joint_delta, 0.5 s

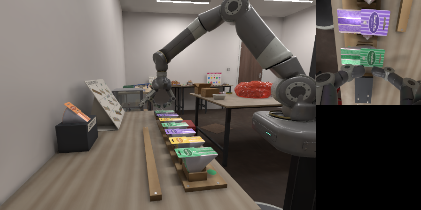R joints 16 29 -8 92 -14 70 -63, 600 -210 884, 1 1 -100, 95 31 1, 13, tips 0 -19 158, 30 124 157, 0 17 160, -30 124 157. Torso joints 619. Base. Camera 453 681 1071, 18 -96 -19, -98 -18 -1

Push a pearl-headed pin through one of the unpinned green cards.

R584632497299488582396500t500500500i500499500m500499500r500501500 B500500500
